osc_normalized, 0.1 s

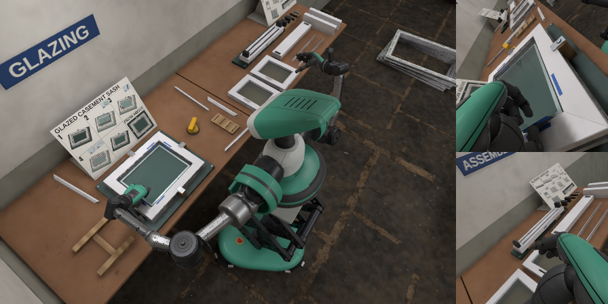R 253 -527 303, 78 35 -52, 41 -91 0, 96, tips 15 -12 123, 21 106 124, 4 106 125, -13 107 122, -28 104 102. L 469 409 69, 14 -11 -98, -7 99 -13, 5, tips 17 -32 106, 18 -61 108, 7 -43 73, -10 -40 65, -22 -40 58. Base. Camera -78 657 1263, 27 -47 -84, -82 -57 5

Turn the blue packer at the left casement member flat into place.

[0.000, 0.000, 0.000, 0.000, 0.000, 0.000, -1.00, 0.000, 0.000, 0.000, 0.000, 0.000, 0.000, 0.000, 0.000, 0.000, 0.000, 0.000, 0.000, 0.000, 0.000, 0.000, -0.001, -0.093, 0.026, 0.000, 0.000, 0.000, 0.90, 0.000, 0.000, 0.000, 0.000, 0.000, 0.000, 0.000, 0.000, 0.000, 0.000, 0.000, 0.000, 0.000, 0.000, 0.000, 0.000, 0.000, 0.000]
